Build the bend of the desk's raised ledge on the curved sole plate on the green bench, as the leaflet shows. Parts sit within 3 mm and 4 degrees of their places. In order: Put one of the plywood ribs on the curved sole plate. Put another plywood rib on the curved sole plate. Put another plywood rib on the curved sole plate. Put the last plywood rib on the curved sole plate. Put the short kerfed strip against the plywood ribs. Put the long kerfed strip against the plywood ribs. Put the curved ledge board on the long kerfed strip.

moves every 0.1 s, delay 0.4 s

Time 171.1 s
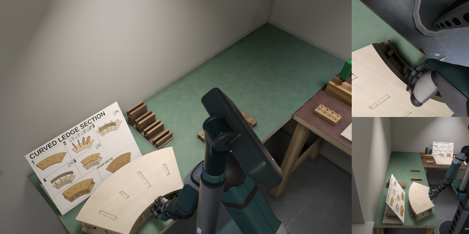C548 R477806413435531570508594467009t521545581i521562623m504574626e529679367

R507456492493500491500
R503450496493500491500
R503450497493500491500
R502453498494500491500
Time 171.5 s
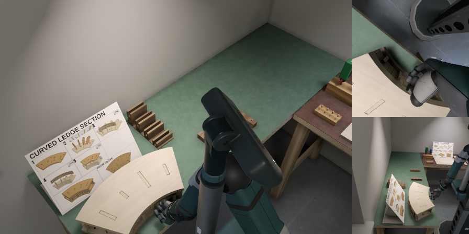C548 R483802407437539567515591461009t521545581i521562623m504574626e537672359

R502458498495500492500
R501466499496500494500
R501474499497500495500
R501483500498500497500
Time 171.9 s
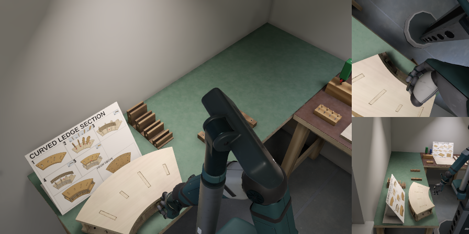C548 R485783405443553563526584453009t521545581i521562623m504574626e553664348

R500490500499500498500
hold
hold
hold
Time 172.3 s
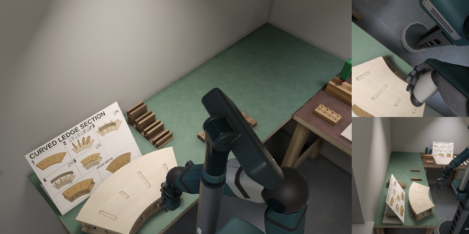C548 R485771404448561559533579448009t521545581i521562623m504574626e558663344

hold
hold
R501500501
hold
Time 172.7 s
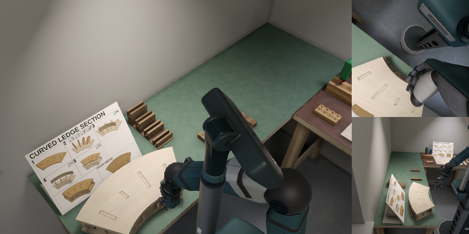C548 R485769404448562559534578447009t521545581i521562623m504574626e558663344

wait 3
Rt499500510i500508503m500503500
Rt497488533i500519505m500512501
Rt495461542i500532503m500521501
Rt496449531i500530500m500524500
Rt498458511i500523497m500517500
